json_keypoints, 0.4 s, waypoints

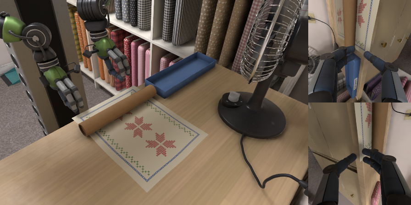R 304 -95 13, 84 0 -54, 54 0 84, 13, tips 0 -16 146, 12 14 146, -12 15 147. L 309 90 51, 80 0 -60, -60 0 -80, 20, tips 0 18 145, 12 -19 146, -12 -18 146. Base. Camera 821 -301 482, -51 56 -65, 71 70 4
{"right": {"points": [203.8, -94.2, 77.8, 295.4, -94.6, -1.5, 313.6, -94.7, 26.6], "thumb": [0.0, -15.9, 145.5], "index": [11.5, 14.3, 146.4], "middle": [-11.5, 14.9, 146.6]}, "left": {"points": [213.2, 90.0, 123.5, 297.1, 90.5, 35.4, 320.9, 90.5, 67.0], "thumb": [0.0, 18.4, 144.7], "index": [11.5, -18.6, 145.8], "middle": [-11.5, -18.1, 146.0]}, "base": [0.0, 0.0, 0.000]}

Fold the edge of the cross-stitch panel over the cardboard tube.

{"right": {"points": [221.6, -94.6, 65.4, 312.9, -94.9, -14.3, 331.4, -95.0, 14.1], "thumb": [0.0, -16.4, 145.7], "index": [11.5, 14.7, 146.5], "middle": [-11.5, 15.2, 146.8]}, "left": {"points": [215.1, 97.2, 68.4, 306.8, 96.8, -10.7, 324.6, 96.9, 16.7], "thumb": [0.0, 12.7, 143.5], "index": [11.5, -14.6, 145.2], "middle": [-11.5, -14.1, 145.4]}}
